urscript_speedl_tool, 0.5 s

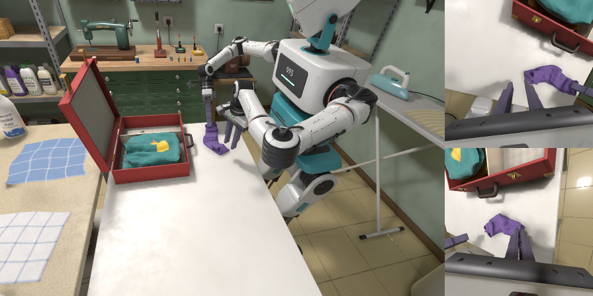R -18 641 968, 13 85 -51, -3 52 85, 4. L 75 594 766, -8 99 11, -66 -14 74, 31. Base. Camera 681, 4 63 78, 100 -7 0

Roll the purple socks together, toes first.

speedl(in_tool([0.000, 0.000, 0.000, 0.00, 0.00, 0.00]), a=5) # right
rq_move(255) # right
speedl(in_tool([0.003, 0.071, 0.050, 0.07, 0.02, -0.05]), a=5) # left
rq_move(183) # left
set_base([0.000, 0.000, 0.000])
